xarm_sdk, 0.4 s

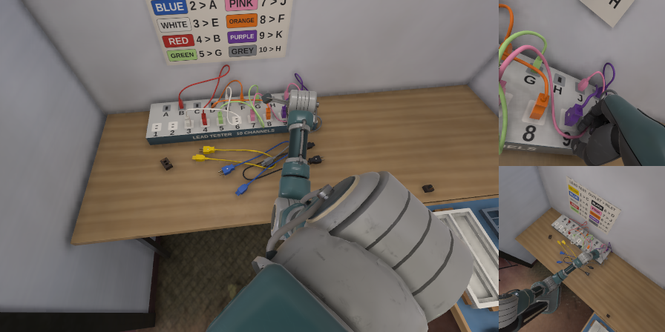R 430 -593 60, 8 -5 -100, 52 -85 8, 5, tips 16 33 123, 15 63 125, 7 43 74, -10 40 66, -21 39 60. Base. Head -45 57. Camera 100 -52 693, 38 -38 -84, -71 -71 0
arm.set_servo_cartesian([429.9, -592.8, 60.1, 175.3, -2.4, 31.9])
arm.set_gripper_position(43)
arm.move_thumb(15.6, 33.1, 123.5)
arm.move_index(15.3, 62.7, 125.1)
arm.move_middle(6.5, 43.2, 74.3)
arm.move_ring(-10.0, 40.4, 65.9)
arm.move_little(-21.3, 39.3, 59.6)
base.move(0.0, 0.0, 0.0)
head.move(-44.8, 57.3)

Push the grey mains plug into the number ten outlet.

arm.set_servo_cartesian([429.7, -593.0, 55.6, 175.4, -2.1, 32.0])
arm.set_gripper_position(17)
arm.move_thumb(14.5, 34.4, 124.6)
arm.move_index(15.3, 58.6, 125.1)
arm.move_middle(6.5, 43.1, 74.3)
arm.move_ring(-10.1, 40.4, 66.1)
arm.move_little(-21.0, 39.3, 59.4)
